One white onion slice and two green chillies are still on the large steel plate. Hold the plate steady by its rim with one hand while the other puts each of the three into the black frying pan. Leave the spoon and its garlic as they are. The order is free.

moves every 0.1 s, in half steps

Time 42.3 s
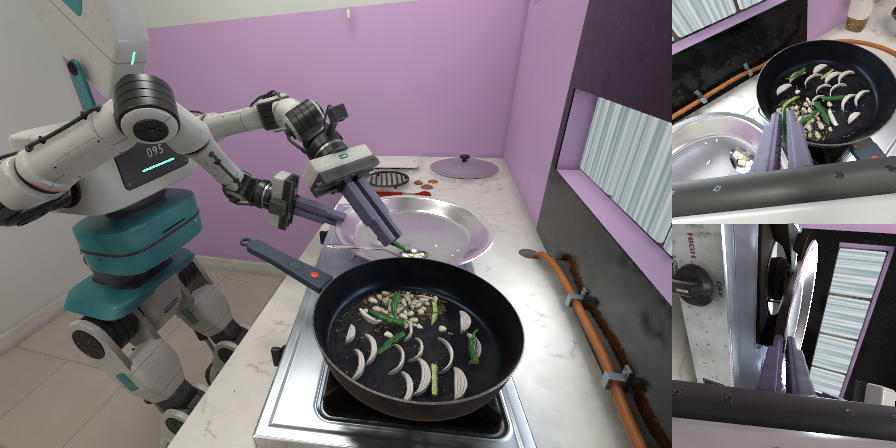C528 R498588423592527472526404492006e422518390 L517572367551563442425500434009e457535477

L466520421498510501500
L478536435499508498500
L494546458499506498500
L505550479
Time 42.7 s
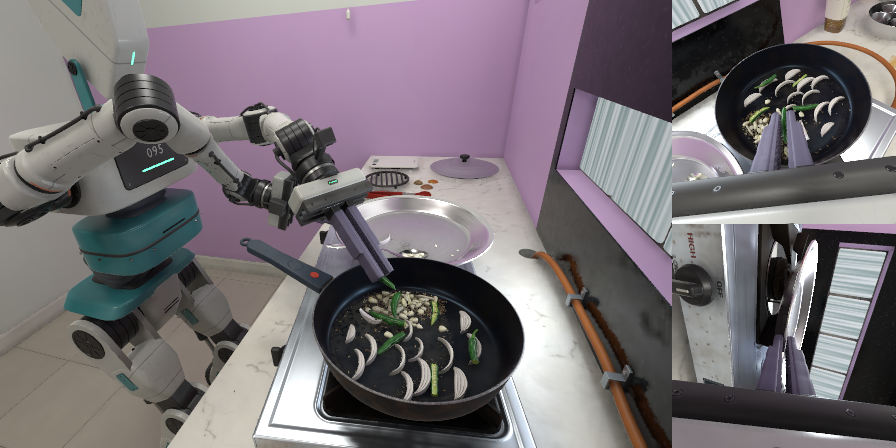C528 R498588423592527472526404492006e422518390 L511577353547563439421500439009e451541464

L509544491
L506532495500500500510
L503516496
hold
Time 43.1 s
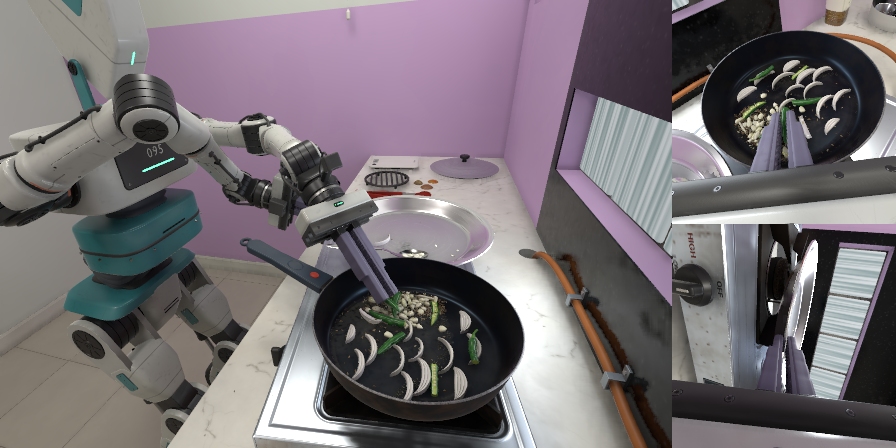C528 R498588423592527472526404492006e422518390 L513586351547563438421500439009e449545461

hold
hold
hold
hold
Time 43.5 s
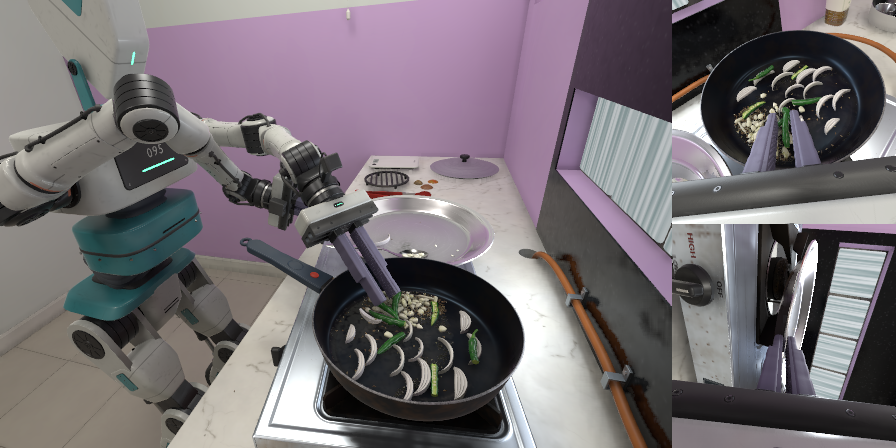C528 R498588423592527472526404492006e422518390 L513586351547563438421500439019e449545461

hold
hold
hold
hold
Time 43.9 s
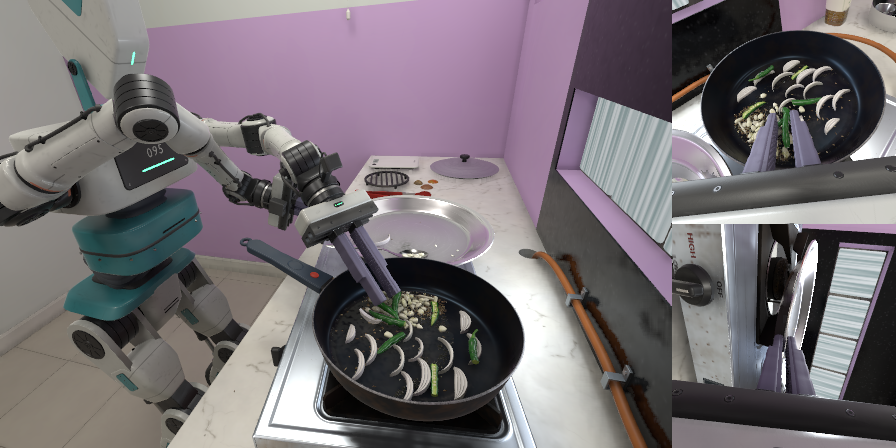C528 R498588423592527472526404492006e422518390 L513586351547563438421500439019e449545461

hold
hold
hold
hold
